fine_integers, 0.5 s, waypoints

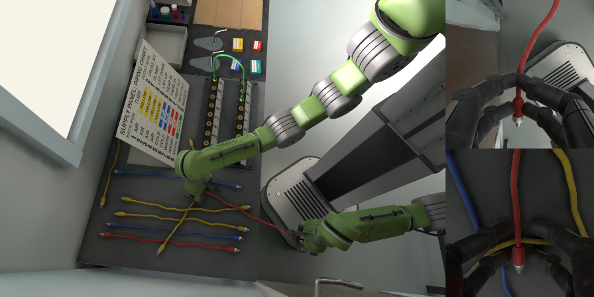R 560 -260 815, -2 5 -100, 86 51 1, 22, tips 19 -19 146, 18 19 147, -18 18 146, -18 -19 146. L 364 75 847, 3 -2 -100, -63 -78 0, 0, tips 18 1 145, 18 -7 147, -18 -12 146, -18 9 145. Base. Camera 647 -28 1776, -24 -31 -92, -83 55 3
55991,-25955,81525,-15398,-26913,-462,2244,1855,-1918,14624,1842,1925,14684,-1842,1842,14611,-1842,-1867,14593,36352,7507,84727,29502,-10477,586,0,1842,119,14532,1842,-738,14708,-1842,-1231,14568,-1842,941,14512,0,0,0

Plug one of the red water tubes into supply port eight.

55888,-25943,81069,-15354,-26843,-468,159,1855,-897,14691,1842,776,14690,-1842,1034,14664,-1842,-1195,14659,36465,7483,84687,29502,-10475,565,0,1879,-3084,12087,1842,3987,10623,-1842,3318,11100,-1842,-3452,11084,0,-7,0
